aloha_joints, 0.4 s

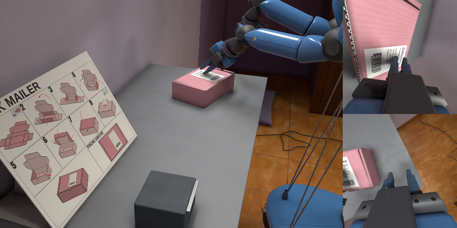R joints 22 -9 120 -3 -96 11, 400 -357 122, 21 -14 -97, -56 -83 0, 36. L joints -45 20 69 -12 -46 106, 547 -212 96, 59 -39 -71, 59 -40 70, 12. Torso joints 739. Base. Camera 629 1056 575, 3 -88 -47, -100 -4 1
[-0.793, 0.356, 1.205, -0.204, -0.801, 1.855, 0.13, 0.384, -0.148, 2.088, -0.052, -1.684, 0.200, 0.39, 0.739, 0.000, 0.000, 0.000]

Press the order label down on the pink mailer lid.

[-0.797, 0.328, 1.217, -0.212, -0.786, 1.867, 0.13, 0.384, -0.147, 2.086, -0.052, -1.684, 0.201, 0.39, 0.739, 0.000, 0.000, 0.000]
